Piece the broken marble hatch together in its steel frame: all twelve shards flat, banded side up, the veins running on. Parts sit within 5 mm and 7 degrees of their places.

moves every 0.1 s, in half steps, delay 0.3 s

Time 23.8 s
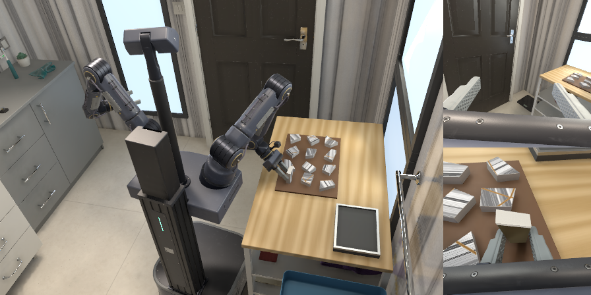C539 R545812569563563455455482412035e535702590 L362742664585507552552497415110e348674607

hold
hold
R500500497501500501500
R500498497505502509500
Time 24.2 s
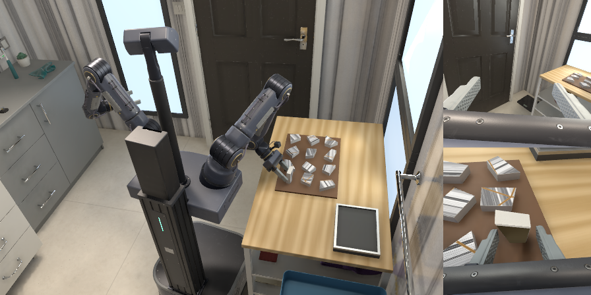C539 R545812569563563455455482412056e535702590 L362742664585507552552498415110e348674607

R500498497510504520514
R500498497516506529500
R502498496518506535500
R503498497519508536500
R503498497519508536500
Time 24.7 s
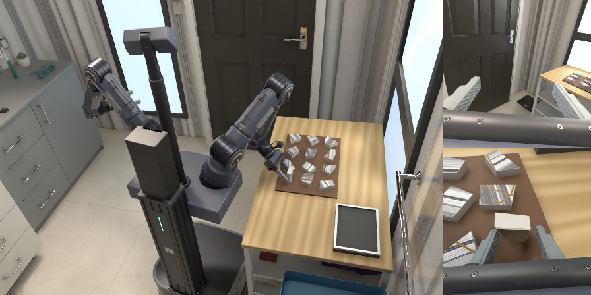C539 R545812569554573458455482412056e535695580 L362742664585507552552497414110e348674607

R503498497518506535500
R503498497519506536500
R501498499518506538500
R501498499518506538500
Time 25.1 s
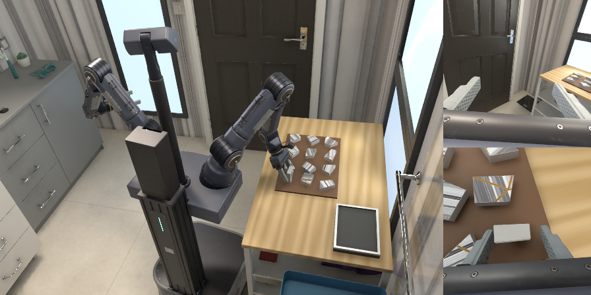C539 R545812569531589467455483412070e532686563 L362742664585507552552498414110e348674607

R501498499518506535500
R503500497519506536500
R503500497518506538500
R500500497518506538500
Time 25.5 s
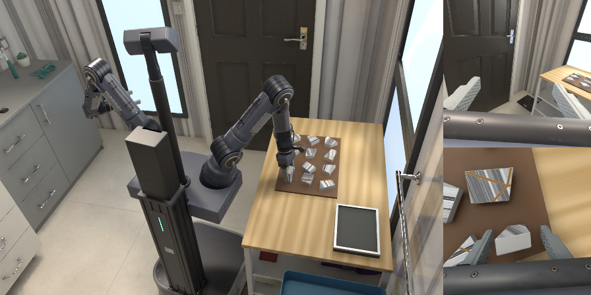C539 R546812569506597478455482412070e531683552 L362742664585507552552498414110e348674607

R500500500519508536500
R500500500519508536500
R499502499519506536500
R500502497519506536500e532546458
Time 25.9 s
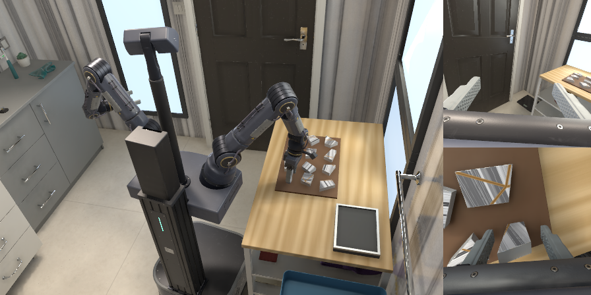C539 R546812568479597491455482412070e535687542 L362742664585507552552498414110e348674607

R500502497519506536500
R502500496518506538500
R501500499518506538500
R501502499518508535500
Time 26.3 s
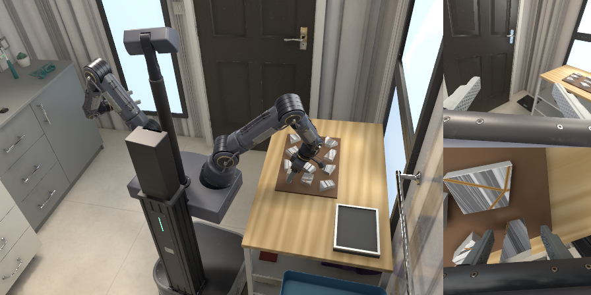C539 R547812568452588507455483412070e541695534 L362742664585507551552498414110e348674607

R500502497517506531500
R500502497513506526500
R499500499506504516500
R499500499503502506500
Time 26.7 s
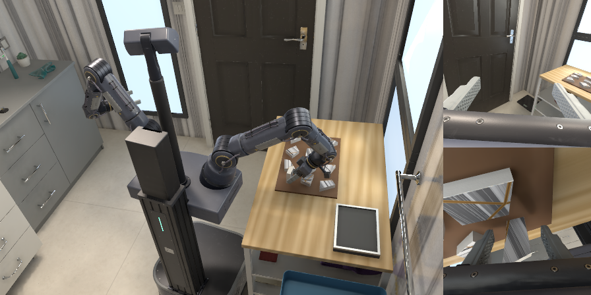C539 R547812568435574519455483412070e547707529 L362742664585507552552498414110e348674607

hold
hold
R500498503500500500482
R500498503500500500460
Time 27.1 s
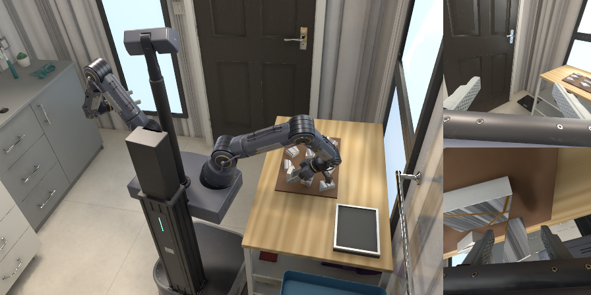C539 R547812568430568522455483412070e549710527 L362742664585507552552498415110e348674607

R500500503500500500460
R499500501500500500460
R500500500500500500460
R500498500500500500465
hold
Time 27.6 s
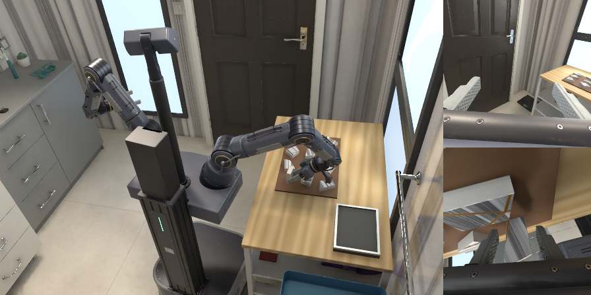C539 R547812568430568522455483412042e549711528 L362742664585507552552498415110e348674607

hold
hold
R499496499
R499480499
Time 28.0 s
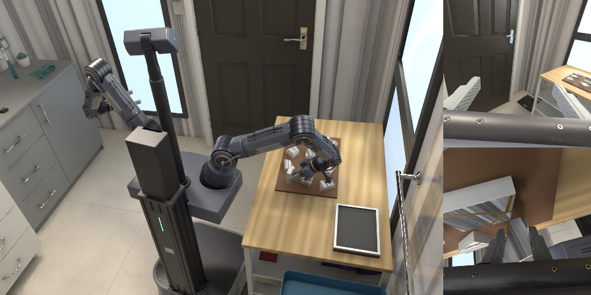C539 R547812569430568522455483412034e549711528 L362742664585507552552498415110e348674607

R500462497499500499500
R509444486496498490500
R518440470494498481500
R532454452489498473500
R540476442486500467500
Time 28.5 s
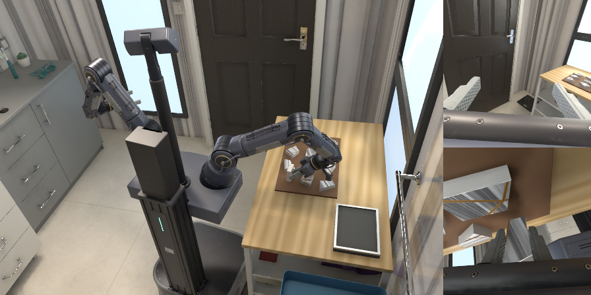C539 R548806568432570521455483412034e546705528 L362742664585507552552498415110e348674607

R544492436485500462500
R546496434483500461500
R546498434483498461500
R545498437483498461500
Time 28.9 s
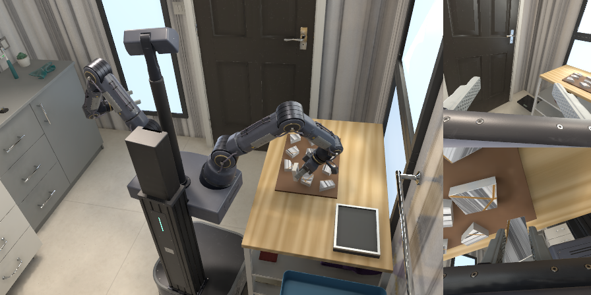C539 R556800557450585514452486414034e536693528 L362742664585507552552498415110e348674607

R544498436483500461500
R544498436482502462500
R544498436482502462500
R544498436482502462500
